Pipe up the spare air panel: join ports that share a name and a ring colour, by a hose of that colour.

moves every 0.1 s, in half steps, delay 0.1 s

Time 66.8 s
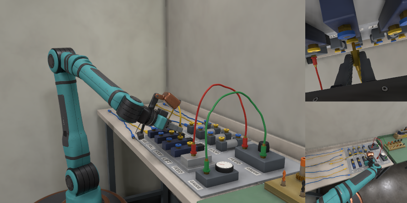C513 R528592526582546535461500592015

R501536503497500507500
R501536503497500507500
R503534503497500507500
R503532503
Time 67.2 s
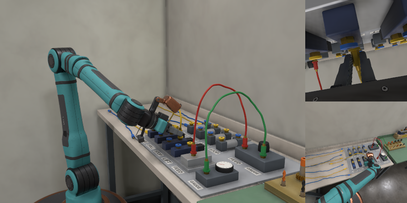C513 R528596526581548534461500592015

R503528503
R501514503500500504500
R499498502502498501500
R497494503
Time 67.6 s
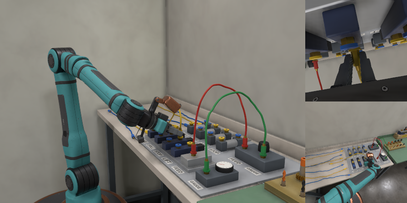C513 R528596526582547534462500592015

hold
R497494503501500498500
hold
hold
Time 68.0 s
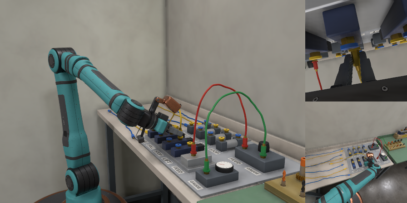C513 R528596526581547534461500592015

hold
R499494504503500499511
hold
hold
R497496501
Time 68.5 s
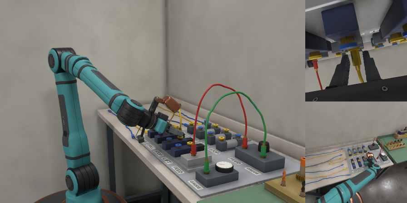C513 R528596526582547534461500592026

hold
hold
R481488493
R461476485
R430462476497500501500
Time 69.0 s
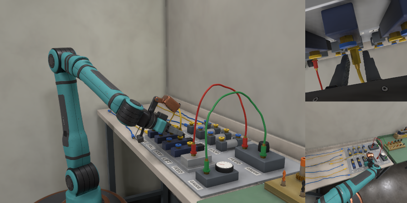C513 R527595526582546535461499592026

R403452473496500505500
R379446474495500509500
R364442486494502517500
R374440523489508534500
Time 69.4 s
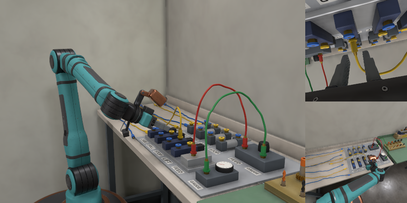C513 R511588522580549534461500592026

R395442563485516552500
R427450588485522558500
R451458593486524555500
R467466590488524549500
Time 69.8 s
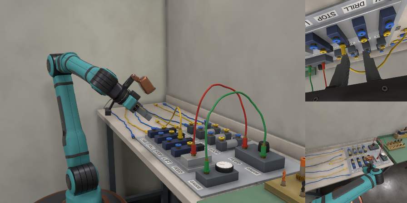C513 R495579531567571523470497595026

R478476588495526543500
R489484592502530539500
R497492595509534533500
R504498599514536531500
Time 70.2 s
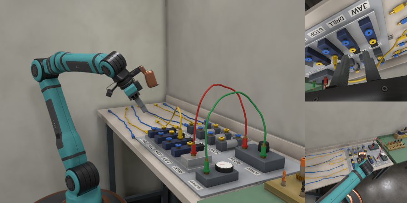C513 R492576546550586513486494599026

R509504602519540529500
R514508606524544528500
R518512607524546528500
R520514612526548529500
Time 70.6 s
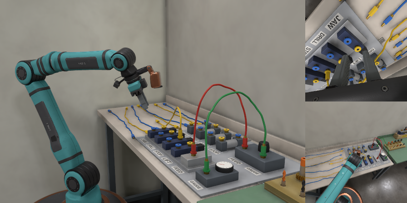C513 R494576563537592512510483598026

R519516614526548529524
R522520619525550531500
R522522624522554532500
R522526630522556534500
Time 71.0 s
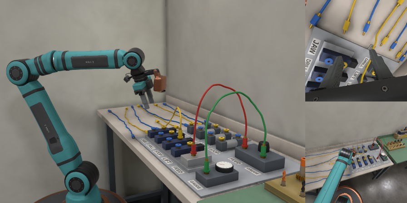C513 R497579581526596515540476588050

R525530639520562537500
R525534650519566541500
R527538657517570545500
R526542659515570546500
